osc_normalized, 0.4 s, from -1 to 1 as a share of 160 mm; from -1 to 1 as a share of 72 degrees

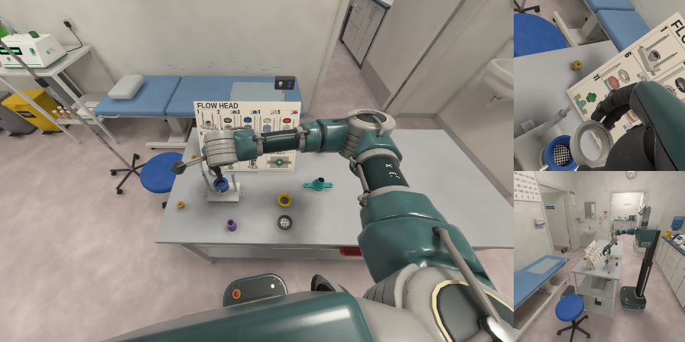R 483 67 1030, -1 0 -100, 95 33 -1, 50, tips 15 13 125, 24 78 126, 6 78 126, -10 42 56, -22 42 51. Base. Head -10 55. Camera 125 -13 1508, 56 -10 -82, -17 -99 0

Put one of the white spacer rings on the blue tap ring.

[-0.001, 0.004, -0.221, 0.002, -0.006, 0.002, 0.27, 0.000, 0.000, 0.000, 0.000, 0.000, 0.000, 0.000, 0.000, 0.000, 0.000, 0.000, 0.000, 0.000, 0.000, 0.000, 0.000, 0.000, 0.000, 0.000, 0.000]
